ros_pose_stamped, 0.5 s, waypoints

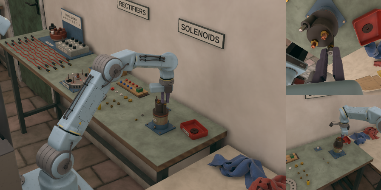R 662 54 166, 0 0 -100, 88 -48 0, 11. Camera -399 -1164 1080, 53 70 -48, 79 -61 -1
pose: {position: {x: 0.6620, y: 0.0542, z: 0.1663}, orientation: {x: -0.860, y: -0.510, z: 0.002, w: 0.001}}
gripper: {position: 0.0112}

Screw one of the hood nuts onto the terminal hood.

pose: {position: {x: 0.6596, y: 0.0510, z: 0.1643}, orientation: {x: -0.990, y: -0.140, z: 0.001, w: -0.002}}
gripper: {position: 0.0067}
